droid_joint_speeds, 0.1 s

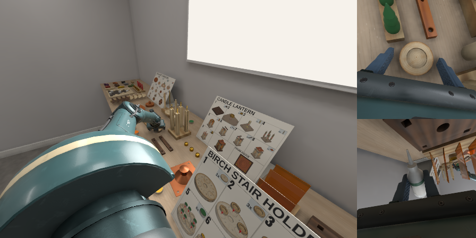R joints 55 35 -57 69 112 -56 -66, 594 -107 123, 21 83 -52, -97 25 0, 29. L joints 68 73 -119 38 -85 22 48, 376 833 18, 28 58 -77, 90 -43 1, 92. Torso joints 427. Base. Head 57 30. Camera 78 76 560, 47 73 -50, 84 -54 0

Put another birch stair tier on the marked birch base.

[0.00, 0.01, 0.00, 0.01, 0.00, 0.00, 0.00, 1.00, 0.01, 0.01, 0.00, 0.01, -0.02, 0.00, 0.02, 0.50, 0.000, 0.000, 0.000, 0.00, 0.00, 0.00]
